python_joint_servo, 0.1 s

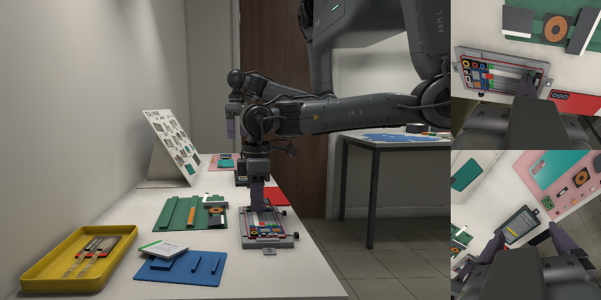R joints -15 7 -6 127 13 -112 25, 329 -250 163, 0 0 -100, -50 -87 1, 94. L joints -17 7 -22 109 27 -90 -4, 306 173 33, 0 0 -100, -1 -100 0, 0. Torso joints 559. Base. Camera 377 775 273, 0 -99 -17, -100 0 -3
right.servo_j([-0.254, 0.121, -0.098, 2.210, 0.234, -1.956, 0.432])
right.gripper.move(0.094)
left.servo_j([-0.304, 0.126, -0.377, 1.904, 0.466, -1.576, -0.078])
left.gripper.move(0.000)
torso.move(0.559)
base.move(0.000, 0.000, 0.000)

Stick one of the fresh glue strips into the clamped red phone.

left.servo_j([-0.306, 0.125, -0.377, 1.902, 0.465, -1.573, -0.078])
